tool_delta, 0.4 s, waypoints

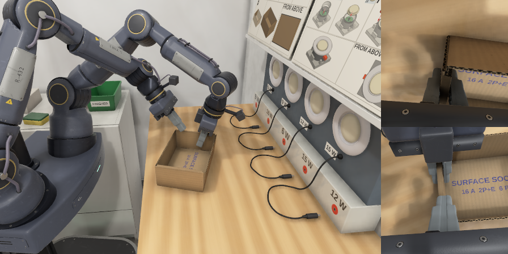R -35 430 766, 58 81 -13, -24 1 -97, 0. L 29 482 757, -29 95 12, -21 6 -98, 10. Base. Camera 517, -1 49 87, 100 1 0

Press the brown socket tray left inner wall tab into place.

R488504515499497499500 L500499500509500497514 B500500500
